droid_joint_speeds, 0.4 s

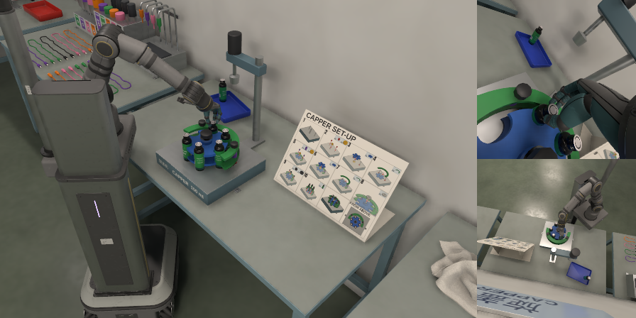R joints 129 22 28 112 40 38 -94, 56 -427 176, 0 -2 -100, 76 -64 1, 19, tips 13 22 104, 20 54 105, 5 54 106. Torso joints 586. Base. Camera -1281 -448 1082, 77 -5 -63, -5 -100 1

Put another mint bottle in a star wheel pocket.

[0.00, 0.01, 0.00, 0.00, 0.00, -0.01, 0.00, 0.65, 0.000, -0.013, 0.000, 0.001, 0.014, 0.000, 0.000, 0.015, 0.000, 0.000, 0.000, 0.000, 0.000]
